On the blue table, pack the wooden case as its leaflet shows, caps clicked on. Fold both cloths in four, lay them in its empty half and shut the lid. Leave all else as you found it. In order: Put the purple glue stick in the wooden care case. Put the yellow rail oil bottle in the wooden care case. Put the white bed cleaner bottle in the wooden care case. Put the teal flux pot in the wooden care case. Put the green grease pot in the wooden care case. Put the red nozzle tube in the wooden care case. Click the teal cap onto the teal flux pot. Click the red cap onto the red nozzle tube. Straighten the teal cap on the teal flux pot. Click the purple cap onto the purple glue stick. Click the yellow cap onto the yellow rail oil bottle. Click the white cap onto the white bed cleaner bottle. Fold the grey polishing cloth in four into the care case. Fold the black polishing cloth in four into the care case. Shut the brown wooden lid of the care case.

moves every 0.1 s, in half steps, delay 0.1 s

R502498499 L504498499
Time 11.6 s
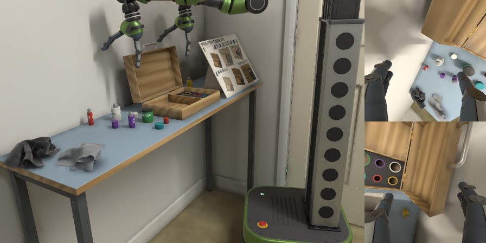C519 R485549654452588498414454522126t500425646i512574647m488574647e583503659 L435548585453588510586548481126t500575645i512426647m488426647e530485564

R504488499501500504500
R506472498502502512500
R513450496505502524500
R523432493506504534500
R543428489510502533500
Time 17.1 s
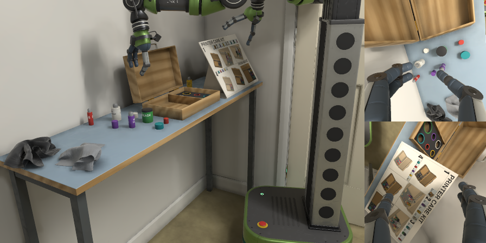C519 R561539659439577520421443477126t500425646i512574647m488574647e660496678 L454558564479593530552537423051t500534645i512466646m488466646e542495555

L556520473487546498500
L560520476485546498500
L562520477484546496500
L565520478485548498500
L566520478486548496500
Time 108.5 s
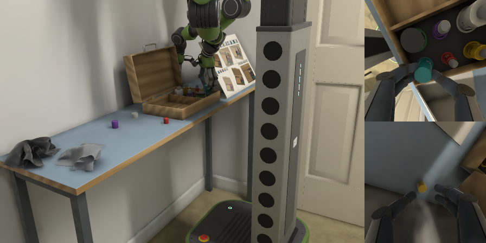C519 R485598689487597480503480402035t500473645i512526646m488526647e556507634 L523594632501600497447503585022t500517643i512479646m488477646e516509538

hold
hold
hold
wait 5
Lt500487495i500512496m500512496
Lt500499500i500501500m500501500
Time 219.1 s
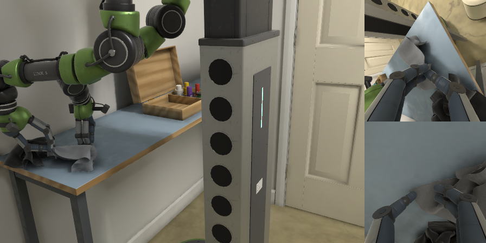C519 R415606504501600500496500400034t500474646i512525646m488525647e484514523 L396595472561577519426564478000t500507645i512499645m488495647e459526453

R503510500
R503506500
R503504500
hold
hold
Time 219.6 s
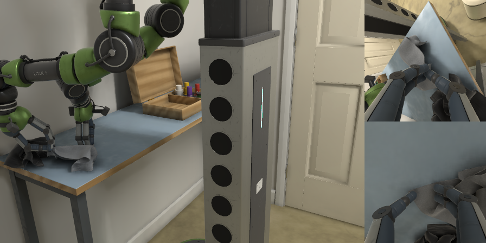C519 R415608504500600500498500400034t500474645i512525646m488525647e483513523 L396595472561577519426564478000t500507645i512499645m488495647e459526453

hold
Rt500505500i500496500m500495500
R503502500
Rt500505500i500496500m500495500
Rt500505500i500496500m500495500
Rt500504500i500496500m500495500
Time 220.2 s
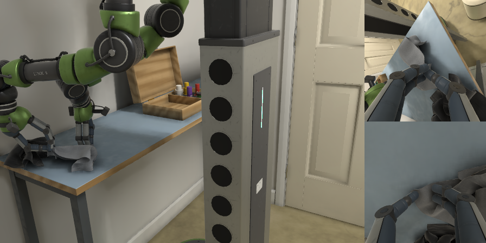C519 R415608504500600500498500400025t500479645i512521646m488521646e483513522 L396595472561577519426564478000t500507645i512499645m488495647e459526453

Rt500504500i500496500m500495500
Rt500504500i500496500m500495500
Rt500504500i500496500m500495500
Rt500504500i500496500m500495500
Rt500504500i500496500m500495500
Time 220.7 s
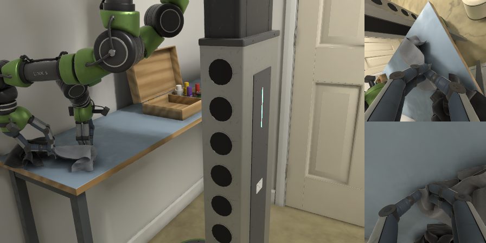C519 R415608504500600500498500400012t500485645i512515646m488514646e483513522 L396595472561577519426564478000t500507645i512499645m488495647e459526453

Rt500504500i500496500m500495500
Rt500504500i500496500m500495500
Rt500504500i500496500m500495500
Rt500504500i500496500m500495500
Rt500499500i500496500m500494500
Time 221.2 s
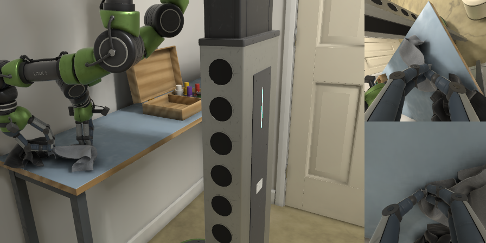C519 R415608504500600500498500400004t500489646i512511646m488508647e483513523 L396595472561577519426564478000t500507645i512499645m488495647e459526453

Rt500499500i500496500m500494500
Ri500496500m500494499
Ri500496500
Ri500496500
Ri500495500m500497500
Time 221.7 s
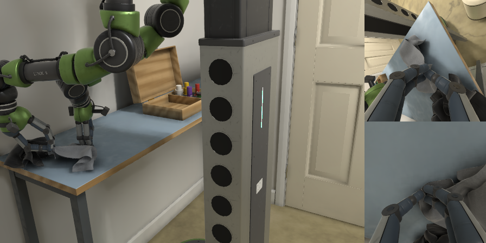C519 R415608504500600500498500400000t500488646i512505646m488503647e483513522 L396595472561577519426564478000t500507645i512499645m488495647e459526453

Ri500495500
Rt500508497i500495498m500493497
Rt500517492i500490494m500487493
Rt500523488i500485491m500482490
hold
Rm500483491
Ri500487493
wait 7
R509488511500494500500 L505492506498502504500
R515472519503488500500 L508484514496504511500
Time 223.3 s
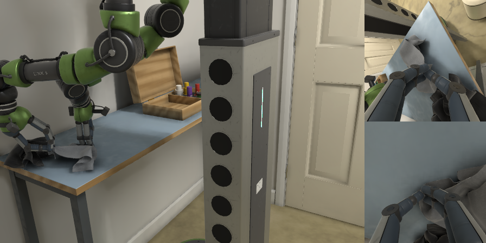C519 R415608504500600500498500400000t500489645i512501645m488502647e483513523 L396595472561577519426564478000t500507645i512499645m488495647e459526453

R523450533506480501500 L514470525495508519500
R529432544507472502500 L519460534494512525500
R535420554508468501500 L522452541493514531500
R535416559508466501500 L524448544493516531500
R535416561508466501500 L522444548495518532500
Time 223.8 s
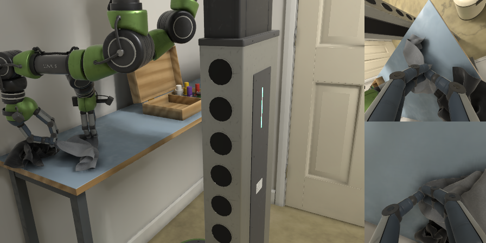C519 R418599510499600503511503401000t500489645i512501645m488502647e494519529 L397590476553584513418554480000t500507645i512499645m488495647e466526452

R532418564508466501500 L522442551495520532500
R530420565507466502500 L520438555495522532500
R532420567507466502500 L521436557497522532500
R532420567507468502500 L523434558497524532500
R532420567508468504500 L523434558500524533500
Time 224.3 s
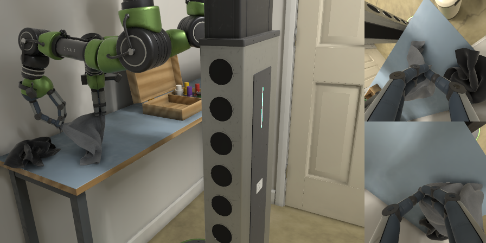C519 R424584522497600507533507406000t500489645i512501645m488502647e509524537 L401579485535594503407535490000t500506645i512499645m488495647e475525446

R530422568508468504500 L523434558500524533500
R528422569508468504500 L521434560502524532500
R524422570508472504500 L519434561502522532500
R520422571508476504500 L516432563503522530500
R515424572509480505500 L510430565503520530500
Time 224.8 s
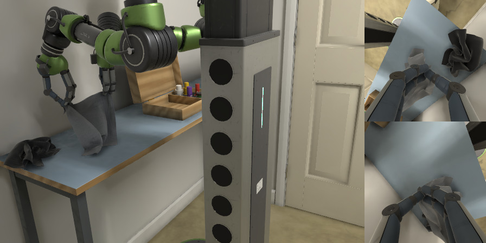C519 R429569535493599510552512415000t500489645i512501645m488502647e522526544 L404567497514599499401514505000t500506645i512499645m488495647e477524440

R511426573509484505500 L507430568505520529500
R506426573508486507500 L504428570506520528500
R505426575508488507500 L505428572506520528500
R502426574508488507500 L504428573506520528500
R502426574511490507500 L504430570505520526500
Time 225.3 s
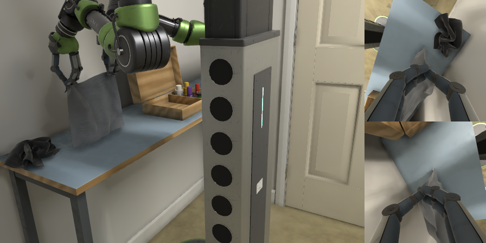C519 R430555549489598514560518422000t500490645i512501645m488502647e529526545 L404553510494600502402494519000t500506645i512499645m488495647e473524439

R503430569509490505500 L503434566507520525500
R503438563508490507500 L503440559507518522500
R504450550506492505500 L503454546506514518500
R503464536 L501464534505510514500
R503476520 L503478520
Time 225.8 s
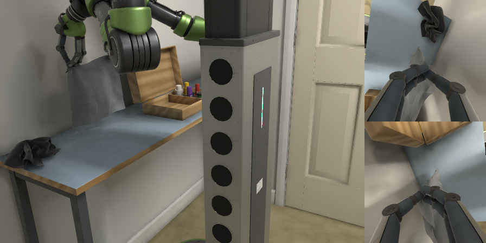C519 R430542562484597518565524428000t500490645i512501645m488502647e530526545 L404542522478597507407477530000t500506645i512499645m488495647e468525442

hold
hold
L502498499
hold
R502500499
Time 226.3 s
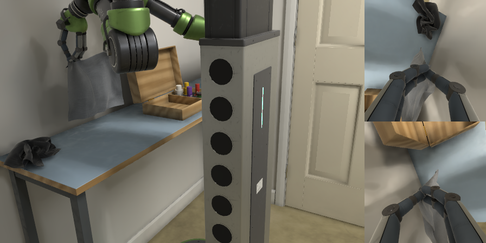C519 R430539565483597519565525428000t500490645i512501645m488502647e530526545 L404539525475597509409474532000t500506645i512499645m488495647e468525443

hold
hold
hold
hold
hold
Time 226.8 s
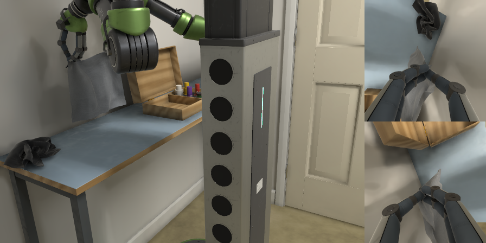C519 R430539565483597519565525428000t500490645i512501645m488502647e530526545 L404539525475597509409474532000t500506645i512499645m488495647e468525443

hold
hold
hold
hold
hold
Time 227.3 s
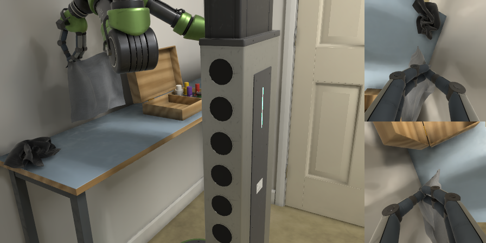C519 R430539565483597519565525428000t500490645i512501645m488502647e530526545 L404539525475597509409474532000t500506645i512499645m488495647e468525443

hold
hold
hold
hold
hold
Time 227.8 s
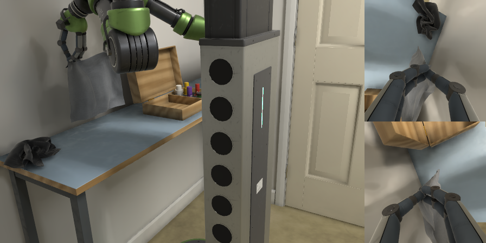C519 R430539565483597519565525428000t500490645i512501645m488502647e530526545 L404539525475597509409474532000t500506645i512499645m488495647e468525443

hold
hold
hold
hold
R502500499 L502500499
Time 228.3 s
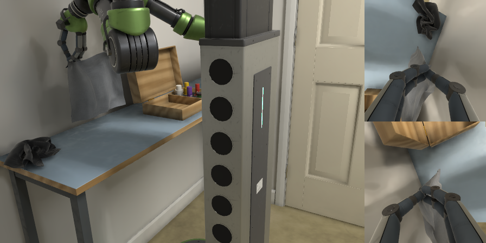C519 R430539565483597519565525428000t500490645i512501645m488502647e530526545 L404539525475597509409474532000t500506645i512499645m488495647e468525443

R498508504500498500500 L496508501499502498500
R495518509499496498500 L488518501499502496500
R492532516495496496500 L481532502498504494500
R492542519494494495500 L480540500498504494500
R499548511494494495500 L489546496498506494500
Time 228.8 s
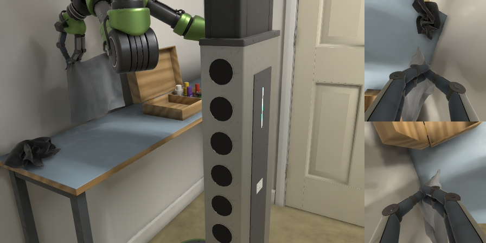C519 R429541566483597518566524429000t500490645i512501645m488502647e530526544 L403541525477597508409476533000t500506645i512499645m488495647e468525444

R511548501 L503548490498504494500
R524546489498496497500 L519548482498504494500
R535544480498498497500 L532546475
R542544475 L541544471
R545544470 L544544468499502498500
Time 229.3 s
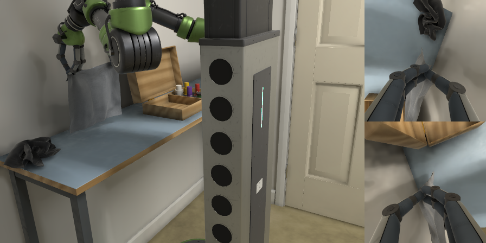C519 R431551567486598514569520431000t500490645i512501645m488502647e534525544 L403550523481598507409480536000t500506645i512499645m488495647e470525441

R545544470497498500500 L545544470
R545544470 L545544470499502498500
R545544470496498498500 L545544470500502497500
R545544470 L546544472
R545544470498498497500 L545544470499502496500
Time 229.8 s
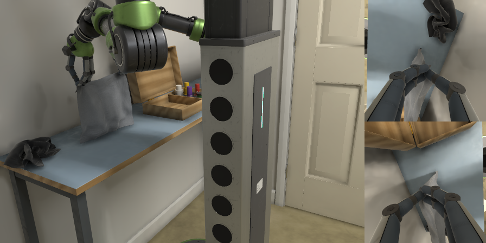C519 R439559561486598513570519431000t500490645i512501645m488502647e544524545 L411559518482598507409481537000t500506645i512499645m488495647e474523431

R546544472 L545544470
R546544472498498497500 L545544470
R545544470 L545544470
R545544470 L545544470499502498500
R545544470499498498500 L545544470498502497500
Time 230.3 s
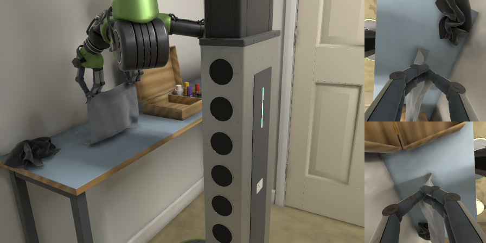C519 R448568556488599511571516431000t500490645i512501645m488502647e552521548 L420567512484599507409483538000t500506645i512499645m488495647e475520421

R545544470498498497500 L545544470
R545542470 L544544471
R542540472 L542542472500500497500
R539536475 L537536476500502497500
R531530481497500500500 L530528479
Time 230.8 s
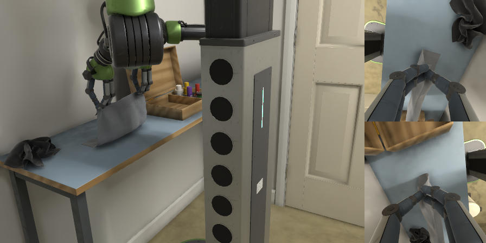C519 R456576550489599510572515432000t500490645i512501645m488502647e558519553 L428576507486599506409484539000t500506645i512499645m488495647e473517414

R522522486 L522520486
L514514492499500498500
R506506495
L503502498
hold
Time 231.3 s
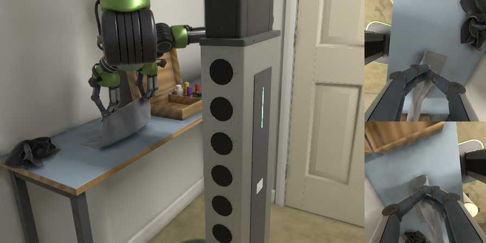C519 R460580547490599509572514432000t500490645i512501645m488502647e560518556 L432580504487599506409485539000t500506645i512499645m488495647e471516410

hold
R508500497 L508500497
R514502492500498500500 L514502492
R523502484499498498500 L523502484499502498500
R530504479 L530504479
R537504476498498497500 L536504477499504496500
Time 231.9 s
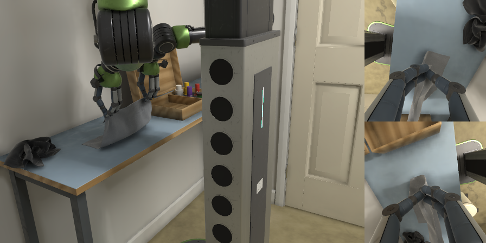C519 R463581546490599509572513432000t500490645i512501645m488502647e561517557 L434580503487599506409486539000t500506645i512499645m488495647e470515409

R539506475498496497500 L539506475
R539506475 L539506475
R539506475 L539506475499504498500
R536504477499498498500 L536506475
R532504480499498498500 L532504480498504497500
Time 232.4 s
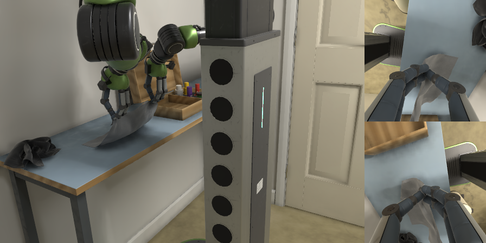C519 R470582541491599507573512433000t500490645i512501645m488502647e563515564 L442582498489599505410488541000t500506645i512499645m488495647e464512404

R525502483 L525504483
R519502488499498498500 L519502488
R512502493
hold
R503500498
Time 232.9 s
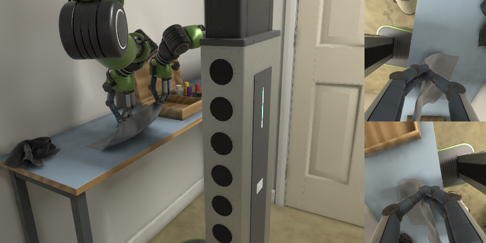C519 R474582538492599507574511434000t500490645i512501645m488502647e562514570 L446582495490599505410489543000t500506645i512499645m488495647e458511402

L502500499
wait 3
R504500495 L505498494
R510498490499498498500 L509498488
R517498479 L517498479499502498500
R522498473498496497500 L522498473
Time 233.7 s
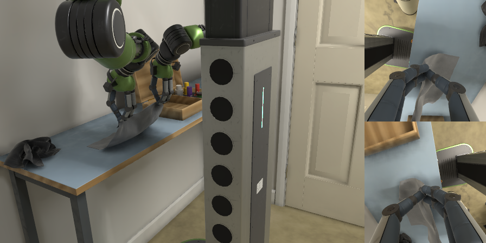C519 R475582537492599506575510434000t500490645i512501645m488502647e562514570 L447582494490599505410489543000t500506645i512499645m488495647e457510401

R524498469 L525498468499504496500
R525498468498496497500 L525498468499504496500
R524496469 L524498469499504496500
R524496472498496497500 L522498473
R518498478 L518498478498502497500
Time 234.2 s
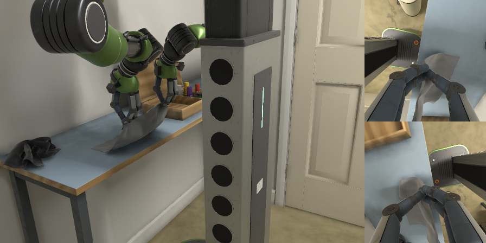C519 R479582532493600505576508436000t500490645i512501645m488502647e558514576 L451582488493600504411491545000t500506645i512499645m488495647e449507398

R515498483 L513498485
L510498490499502498500
R505498494499500498500
hold
hold
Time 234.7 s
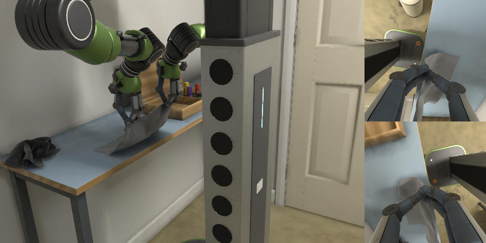C519 R481582529494600504577507437000t500490645i512501645m488502647e555514579 L453582486494600504411493546000t500506645i512499645m488495647e443506398

R500500500 L500500500
hold
hold
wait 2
R492488509501500502500 L491488507501498502500
R479474519502502503500 L478474517501498504500
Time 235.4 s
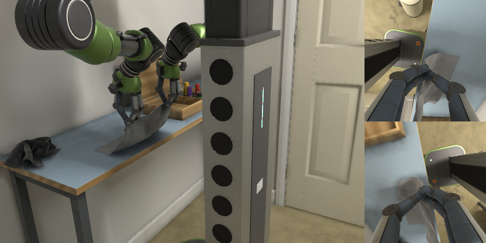C519 R481582529495600504577506436000t500490645i512501645m488502647e555514578 L453582486494600504411493546000t500506645i512499645m488495647e443506398

R462456532505504506500 L461456531502496506500
R449444542506504508500 L448442541503496508500
R441434548506504508500 L439434545505496509500
R436430552508504507500 L436428548506496511500
R435428553509506508500 L432428550506494511500
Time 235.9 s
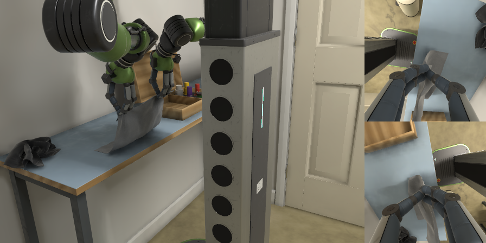C519 R474574534492599506576510435000t500490645i512501645m488502647e560514572 L446574491491599505411490544000t500506645i512499645m488495647e456507397

R433428554509506508500 L432428550506494511500
R433430554507506509500 L430428550503494510500
R433432554506504508500 L430430550503496510500
R430440557506504508500 L426438552503496508500
R426448558506504505500 L423448555503496508500
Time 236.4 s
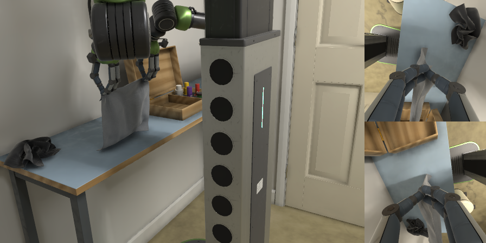C519 R462561544487599511573517433000t500490645i512501645m488502647e561517560 L433560501484598507410483540000t500506645i512499645m488495647e470513405

R419460558 L417460557
R414470559 L413470558
R411478562 L409478558
R411482562501500502500 L407482560
R409484563 L407484560
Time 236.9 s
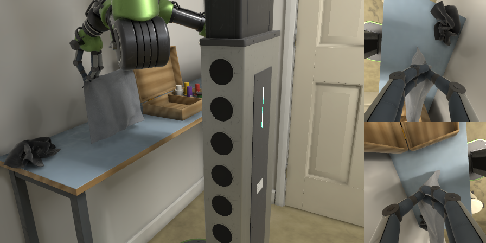C519 R446553555486598514571520432000t500490645i512501645m488502647e550522548 L418553512481598508410480538000t500506645i512499645m488495647e476520422

R410484560 L410482560
R415484556 L416484555
R425486550 L424486549
R442488540 L441488538
R459492529 L457490526
